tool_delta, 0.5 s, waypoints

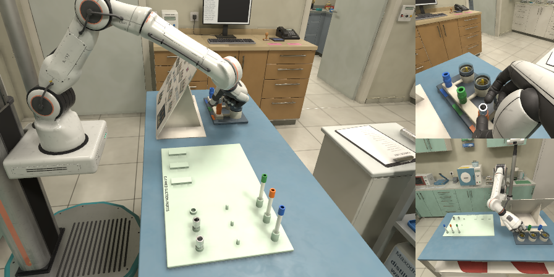R 67 461 1049, -35 82 44, 77 -1 64, 15, tips 24 40 155, 24 92 157, 9 61 104, -14 56 91, -30 55 82. Base. Camera 541, 2 52 86, 100 -4 0

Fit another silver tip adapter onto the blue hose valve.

R511501484500500500498t500501500i500499500m500501502r500501502l500500502 B500500500
